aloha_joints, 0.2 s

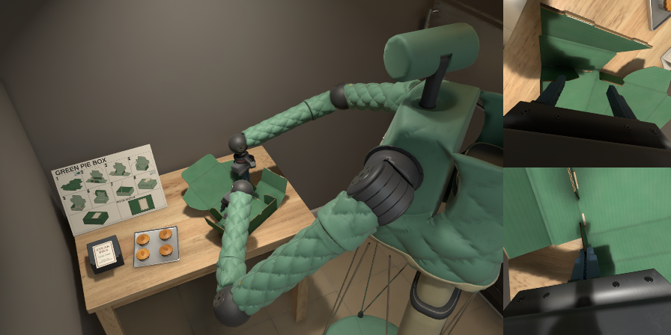R joints 57 34 -84 84 73 -81 58, 758 -159 74, -19 2 -98, 14 99 0, 2. L joints 36 34 -66 107 28 -79 -33, 691 76 97, 36 -5 -93, 92 -12 37, 77. Torso joints 930. Base. Camera -86 1062 1466, 42 -62 -66, -85 -53 -3
[0.627, 0.599, -1.160, 1.868, 0.486, -1.375, -0.577, 0.70, 0.999, 0.596, -1.464, 1.461, 1.276, -1.407, 1.005, 0.02, 0.930, 0.000, 0.000, 0.000]

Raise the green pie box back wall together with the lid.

[0.620, 0.599, -1.164, 1.865, 0.465, -1.361, -0.571, 0.71, 0.999, 0.596, -1.465, 1.463, 1.273, -1.406, 0.999, 0.00, 0.930, 0.000, 0.000, -0.001]
